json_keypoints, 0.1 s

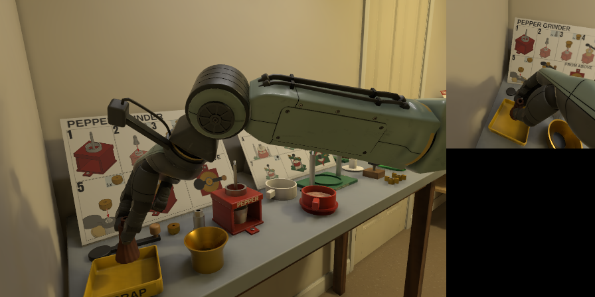R 434 400 956, 10 46 -88, 98 -21 1, 14, tips 19 38 148, 31 70 150, 8 71 149, -13 51 67. Camera 40 459 1152, 83 -53 -20, -55 -84 -5
{"arm": {"points": [421.8, 344.9, 1061.7, 417.5, 403.1, 955.5, 450.5, 396.1, 955.7], "thumb": [18.7, 37.9, 148.0], "index": [30.5, 70.3, 150.0], "middle": [7.6, 71.1, 148.9], "ring": [-13.4, 51.3, 67.5]}}

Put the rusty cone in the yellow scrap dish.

{"arm": {"points": [422.3, 353.6, 1058.1, 422.2, 411.3, 952.4, 442.5, 407.8, 952.5], "thumb": [21.9, 54.2, 143.0], "index": [28.6, 60.3, 146.4], "middle": [7.6, 65.0, 146.5], "ring": [-13.3, 51.3, 67.4]}}
